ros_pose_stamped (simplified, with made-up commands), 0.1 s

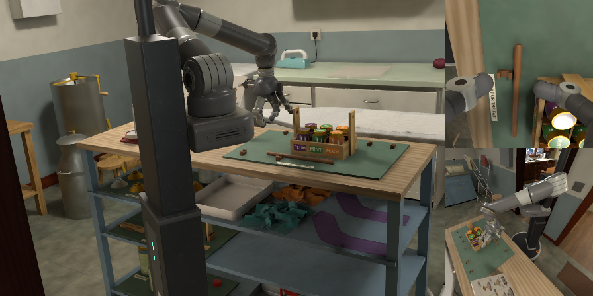R 406 309 146, 0 0 -100, 85 52 0, 44, tips 0 -41 167, 30 125 157, 0 26 160, -30 125 157. Base. Camera -437 -1302 645, 35 88 -31, 92 -40 -8
pose: {position: {x: 0.4058, y: 0.3090, z: 0.1460}, orientation: {x: -0.489, y: -0.872, z: 0.001, w: 0.002}}
gripper: {position: 0.0442}
thumb: {thumb_x: 0.0000, thumb_y: -0.0412, thumb_z: 0.1666}
index: {index_x: 0.0303, index_y: 0.1246, index_z: 0.1568}
middle: {middle_x: 0.0000, middle_y: 0.0263, middle_z: 0.1602}
ring: {ring_x: -0.0303, ring_y: 0.1246, ring_z: 0.1571}
base: {forward: 0.0000, left: 0.0000, turn_left: 0.000}

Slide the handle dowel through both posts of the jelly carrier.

pose: {position: {x: 0.4056, y: 0.3083, z: 0.1238}, orientation: {x: -0.490, y: -0.872, z: -0.001, w: 0.002}}
gripper: {position: 0.0325}
thumb: {thumb_x: 0.0000, thumb_y: -0.0312, thumb_z: 0.1576}
index: {index_x: 0.0303, index_y: 0.1252, index_z: 0.1573}
middle: {middle_x: 0.0000, middle_y: 0.0244, middle_z: 0.1596}
ring: {ring_x: -0.0303, ring_y: 0.1239, ring_z: 0.1578}
base: {forward: -0.0003, left: 0.0000, turn_left: 0.000}
